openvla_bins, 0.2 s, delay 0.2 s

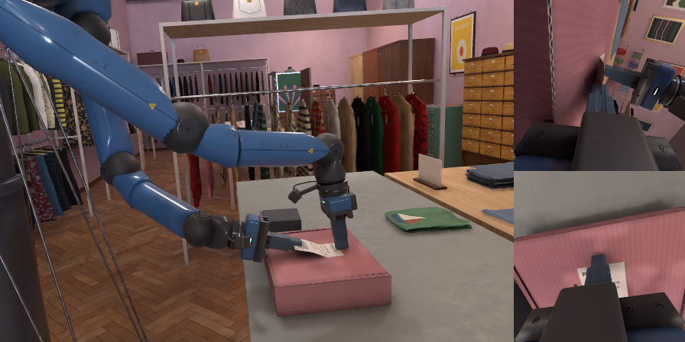R 196 168 910, 19 96 20, 9 19 -98, 0. L 89 168 901, 98 17 11, 19 -97 -17, 0. Base. Camera 430, -7 -98 -19

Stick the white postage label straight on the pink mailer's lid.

128 129 128 128 128 128 0 121 127 127 128 128 128 36 128 128 128
